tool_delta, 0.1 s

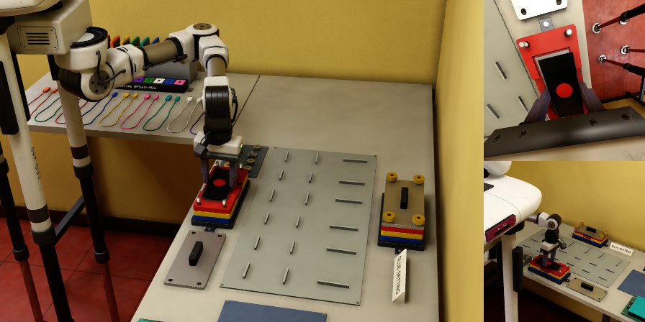R -90 861 1367, -4 100 4, -97 -5 23, 56. Base. Camera 929, -2 51 86, 100 4 0

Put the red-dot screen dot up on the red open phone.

R501498501500500500490 B500500500
